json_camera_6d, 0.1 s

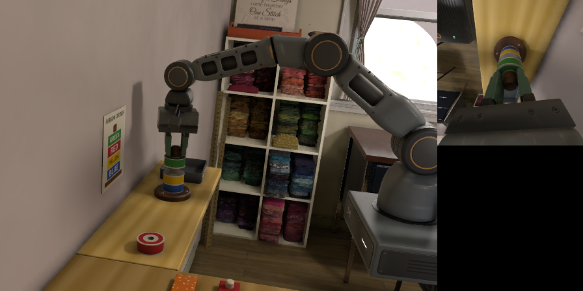R -108 10 1135, -10 96 28, -98 -4 -21, 27. Camera 457, 9 -96 -28
{"arm": {"position": [-0.108, 0.010, 1.135], "rotation": [0.195, 0.295, -0.936, -0.976, -0.035, -0.215], "gripper": 0.027}}

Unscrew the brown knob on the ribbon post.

{"arm": {"position": [-0.109, 0.009, 1.136], "rotation": [0.651, 0.274, -0.708, -0.753, 0.112, -0.648], "gripper": 0.023}}
